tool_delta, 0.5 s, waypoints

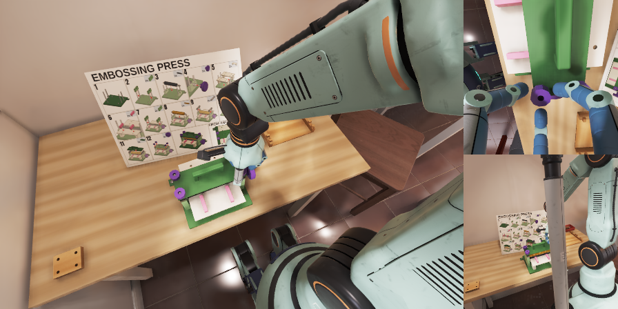R 27 505 248, 0 100 0, 23 0 97, 37, tips 0 -26 146, 23 13 147, -22 13 146. Base. Head -22 60. Camera 642, 0 87 50, 100 0 0

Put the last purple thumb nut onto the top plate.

R500499500500500367499t500500500i500500500m500500500 B500500500 E500499
